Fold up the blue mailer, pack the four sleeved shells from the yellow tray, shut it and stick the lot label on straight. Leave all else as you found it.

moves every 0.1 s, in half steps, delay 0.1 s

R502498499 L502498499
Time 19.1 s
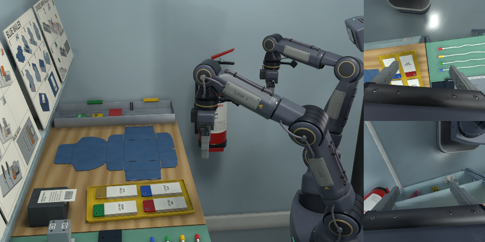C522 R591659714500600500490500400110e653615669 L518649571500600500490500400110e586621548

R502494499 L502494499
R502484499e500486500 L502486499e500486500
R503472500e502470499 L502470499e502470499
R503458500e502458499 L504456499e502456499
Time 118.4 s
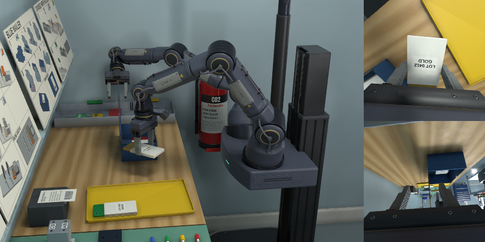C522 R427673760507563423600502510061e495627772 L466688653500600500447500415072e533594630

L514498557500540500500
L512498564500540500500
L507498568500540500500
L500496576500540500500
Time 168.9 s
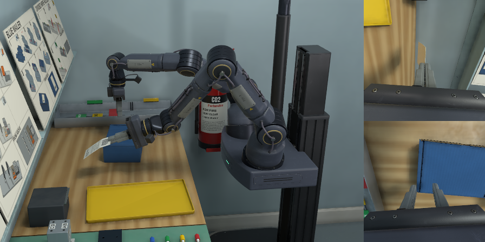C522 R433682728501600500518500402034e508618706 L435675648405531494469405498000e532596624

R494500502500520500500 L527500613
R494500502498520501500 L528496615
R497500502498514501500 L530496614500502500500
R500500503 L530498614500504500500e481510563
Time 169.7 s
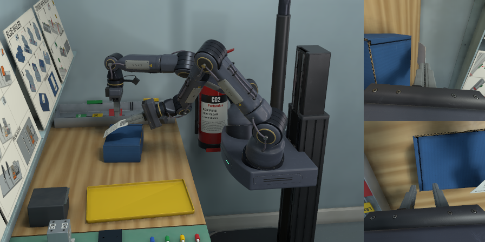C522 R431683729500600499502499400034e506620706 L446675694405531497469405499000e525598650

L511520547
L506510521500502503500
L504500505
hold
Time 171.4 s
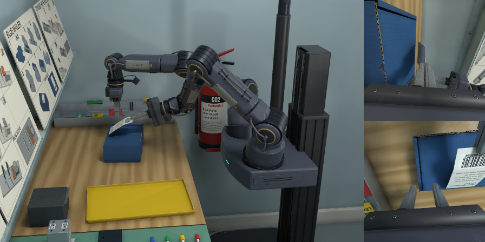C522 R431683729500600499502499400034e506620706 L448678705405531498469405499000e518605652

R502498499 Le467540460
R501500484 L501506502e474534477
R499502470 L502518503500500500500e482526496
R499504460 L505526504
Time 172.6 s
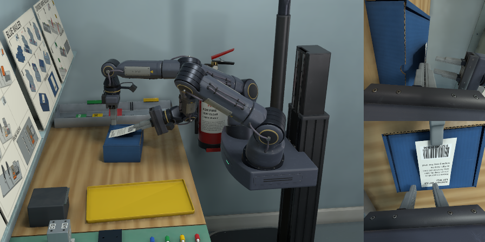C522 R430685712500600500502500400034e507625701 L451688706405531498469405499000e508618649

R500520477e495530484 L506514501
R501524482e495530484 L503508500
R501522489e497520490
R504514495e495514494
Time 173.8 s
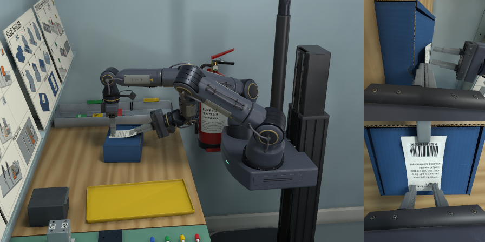C522 R429692705500600500516500401034e507630697 L452692706405531498469405499000e507620650

R502508499500468500500
R502512499500478500500
R503518500500488500500
R501518502e495502504
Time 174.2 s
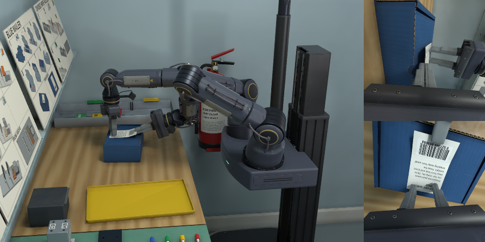C522 R429694705500600500534500406034e507631697 L452692706405531498469405499000e507620650

R501512502
hold
hold
hold
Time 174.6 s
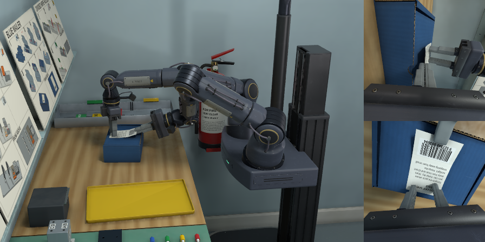C522 R429695705500600500536500407034e507630697 L452691706405531498469405499000e507620650

L502500499500500500514
L502500499500500500510
hold
hold
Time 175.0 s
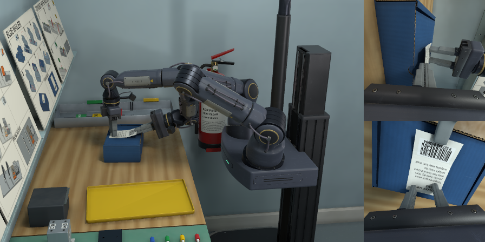C522 R429695705500600500536500407034e507630697 L452692706405531498469405499012e507620650

L506498501
L518496501
L532492503e501496502
L545502503e498504507
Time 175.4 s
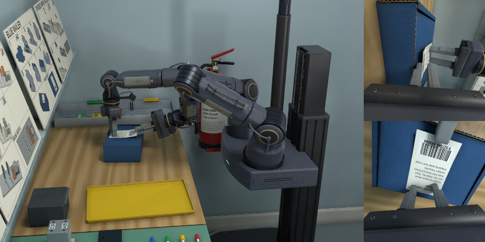C522 R429695705500600500536500407034e507630697 L453692706405531498469405499010e507619650

L548516500
L531534501
R504512502 L508542501
R516512501 L490534500
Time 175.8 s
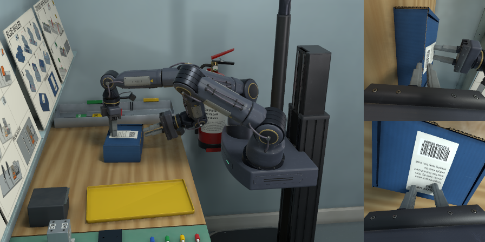C522 R429695705500600500536500407034e507630697 L461696706405531498469405499010e506623654

R528512501 L484518499
R540512502 L490506500
R542512502
R542512502
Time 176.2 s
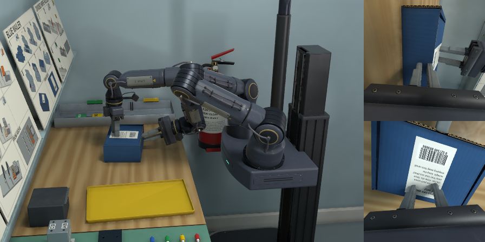C522 R433695705498600500537501407035e512627693 L460699706405531498469405499011e505625654

R542512502
R542510502
R544510501
R544510501
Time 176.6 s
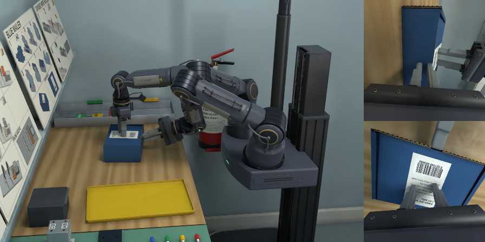C522 R439695705498600500537501407034e517625690 L460699706405531498469405499011e505625654

R542510502 L496502501
R541510504
R542510502
R542510502
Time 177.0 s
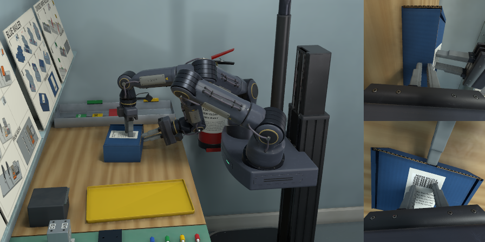C522 R447695706498600500536501407035e524622687 L460699706405531498469405499011e505625654

R540508502
R528508501
hold
R508508501
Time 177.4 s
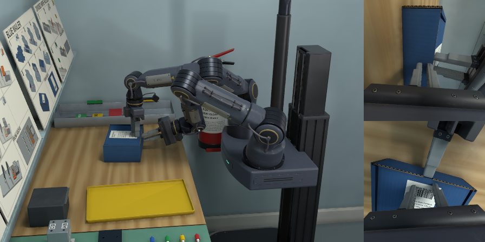C522 R452696706498600500536501407035e527621685 L459699706405531498469405499011e505625654

hold
R507502502499502496525 L500498500500500500540
R507478502 L517492499500500500540
R505450506 L536484497500500497540e506488495
R504430522 L542472485499500493540e513474477
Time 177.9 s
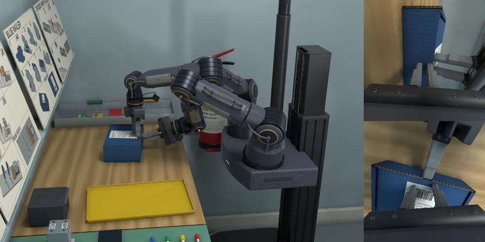C522 R453695706500600500536500407034e527620685 L460699706405531498469405499015e505624654

R503430543 L534466469500500490530e520458454
R504442568 L521458446501500482500e535440425
R505448585 L515452428500500474500e554426397
R507452593 L512446417501500472500e574420384
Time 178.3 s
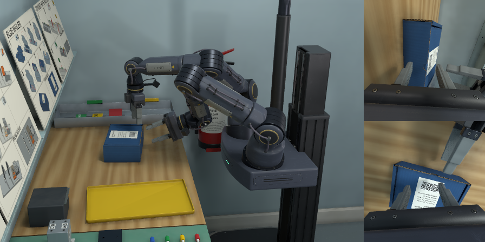C522 R453680716500600500536500407060e527611692 L467691698409541498459409499060e513612640

R507454591 L513450419499500473500e590426394
R505454588 L513450422500500474500e598434408
R504456583 L512452427500500474500e602442423
R504464568 L510462441500500480500e588456447
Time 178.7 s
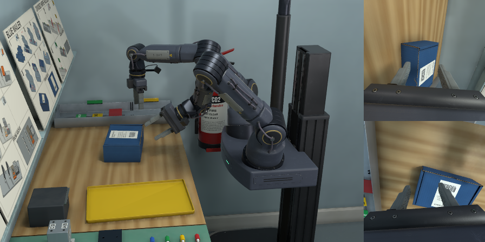C522 R454672732500600500536500407060e525607699 L469682683417555498445417499060e527600624

R505476549 L507472459499500486500
R504486528 L503484478
L502492493500500497500
hold
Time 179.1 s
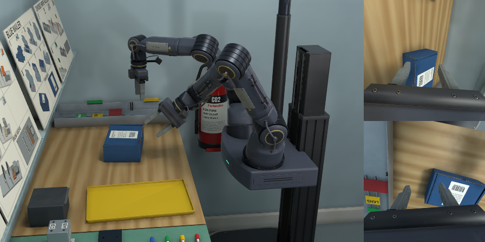C522 R455666743500600500536500407060e523604705 L470676674423564498436423499060e542593616

hold
hold
R501500502
hold
L503500500
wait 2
L501500502
hold
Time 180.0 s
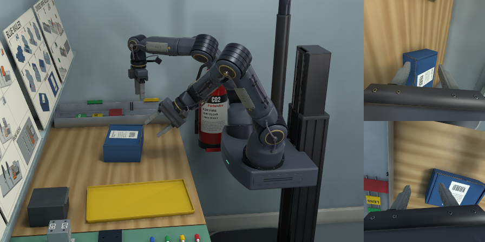C522 R455666743500600500536500407060e523604705 L471676674424565498435424499060e542593616

hold
hold
R503498500
hold
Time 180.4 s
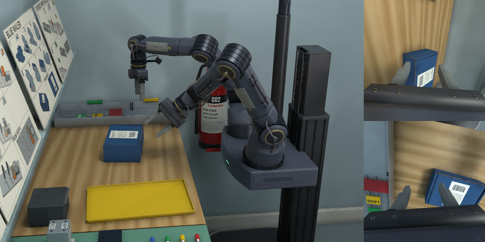C522 R455666743500600500536500407060e523604705 L471676674424565498435424499060e542593616

hold
hold
hold
hold
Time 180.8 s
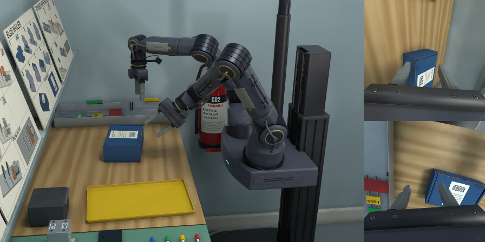C522 R455666743500600500536500407060e523604705 L471676674424565498435424499060e542593616

done
